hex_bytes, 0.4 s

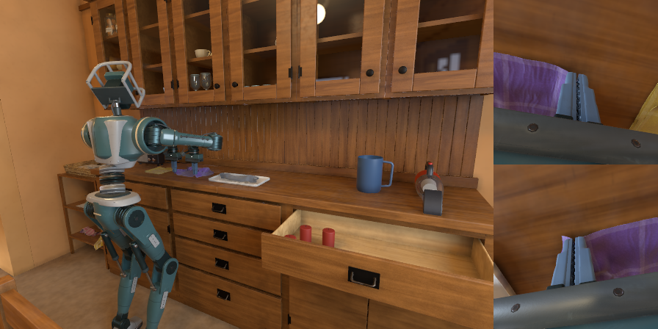R -343 381 1686, 0 100 0, -87 0 49, 2. L -499 381 1775, 0 100 0, -87 0 50, 2. Base. Camera 599, -1 20 98, 100 3 0

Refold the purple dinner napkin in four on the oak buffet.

8B781C5657FE7FC81BF938BA81B5608027FE823F95800800800
